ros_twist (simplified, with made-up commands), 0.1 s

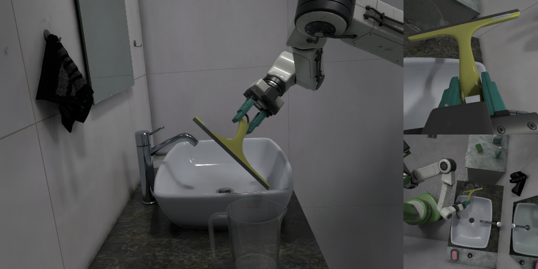R 624 -391 288, 82 0 -57, 52 -43 74, 34. Camera 1248 265 505, -57 -78 -26, -79 61 -7

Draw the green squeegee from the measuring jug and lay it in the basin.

twist: {linear: {x: -0.137, y: -0.131, z: -0.076}, angular: {x: 0.42, y: 0.50, z: -0.25}}
gripper: {position: 0.028}
